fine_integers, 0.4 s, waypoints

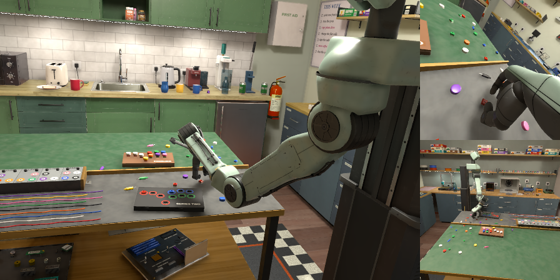R 160 -674 26, 0 0 -100, -85 -52 0, 12, tips 23 34 129, 23 78 130, 8 52 89, -13 48 79. Base. Camera 580 552 630, -32 -89 -31, -95 31 7
16016,-67390,2628,27389,-15377,-4,1211,2253,3403,12911,2346,7847,13028,815,5200,8945,-1336,4825,7946,0,0,0

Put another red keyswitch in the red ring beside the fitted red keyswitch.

16031,-67378,526,27454,-15265,-6,1218,2266,3357,12975,2332,7760,13023,815,5220,8899,-1335,4831,7944,1,0,0
